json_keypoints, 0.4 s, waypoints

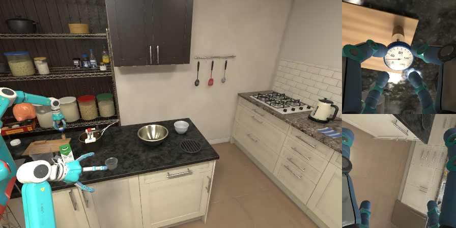R 461 -119 343, 69 38 -61, 70 -55 45, 126, tips 0 -73 123, 72 0 123, 0 72 123, -72 0 123. L 258 741 145, 0 0 -100, 70 72 0, 44, tips 0 30 122, 28 0 122, 0 -28 122, -28 0 122. Base. Camera 509 -753 886, 40 80 -44, 90 -44 1
{"right": {"points": [378.3, -164.6, 416.3, 410.2, -78.9, 309.7, 512.7, -159.4, 375.7], "thumb": [0.0, -72.6, 123.2], "index": [72.4, 0.0, 123.3], "middle": [0.0, 72.4, 123.3], "ring": [-72.4, 0.0, 123.3]}, "left": {"points": [258.2, 740.9, 265.0, 280.1, 763.5, 144.8, 235.5, 717.5, 145.1], "thumb": [0.0, 29.6, 122.3], "index": [28.2, 0.0, 121.8], "middle": [0.0, -27.9, 122.0], "ring": [-27.9, 0.0, 121.9]}, "base": [0.0, 0.0, 0.000]}

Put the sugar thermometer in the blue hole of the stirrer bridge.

{"right": {"points": [378.9, -164.6, 415.9, 410.6, -78.4, 309.7, 513.2, -159.1, 375.2]}, "left": {"points": [258.3, 741.2, 249.0, 283.6, 766.1, 128.8, 232.5, 714.8, 129.2], "thumb": [0.0, 33.6, 122.8], "index": [33.1, 0.0, 122.9], "middle": [0.0, -32.5, 123.1], "ring": [-32.8, 0.0, 122.9]}, "base": [-1.0, 0.0, 0.000]}
